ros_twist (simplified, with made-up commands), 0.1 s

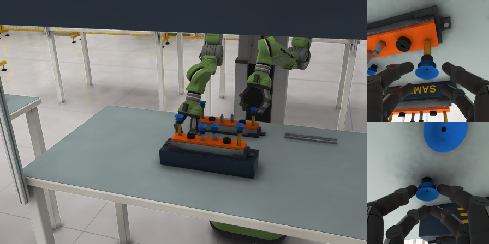R 643 -188 32, 44 -11 -89, 26 97 0, 28, tips 18 -22 146, 18 21 147, -18 9 147, -18 -5 147. L 491 52 119, 45 -12 -88, 25 97 0, 41, tips 19 28 147, 18 -29 146, -18 -29 146, -18 29 146. Base. Camera 1905 266 726, -85 -31 -42, -33 94 -3

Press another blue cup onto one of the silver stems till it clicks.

right_twist: {linear: {x: 0.000, y: 0.000, z: 0.000}, angular: {x: 0.00, y: 0.00, z: 0.00}}
right_gripper: {position: 0.027}
right_thumb: {thumb_x: 0.000, thumb_y: 0.000, thumb_z: 0.000}
right_index: {index_x: 0.000, index_y: 0.000, index_z: 0.000}
right_middle: {middle_x: 0.000, middle_y: -0.009, middle_z: 0.002}
right_ring: {ring_x: 0.000, ring_y: 0.000, ring_z: 0.000}
left_twist: {linear: {x: 0.000, y: 0.000, z: 0.000}, angular: {x: 0.00, y: 0.00, z: 0.00}}
left_gripper: {position: 0.040}
left_thumb: {thumb_x: 0.000, thumb_y: 0.000, thumb_z: 0.000}
left_index: {index_x: 0.000, index_y: 0.000, index_z: 0.000}
left_middle: {middle_x: 0.000, middle_y: 0.000, middle_z: 0.000}
left_ring: {ring_x: 0.000, ring_y: 0.000, ring_z: 0.000}
cmd_vel: {linear: {x: 0.000, y: 0.000}, angular: {z: 0.00}}
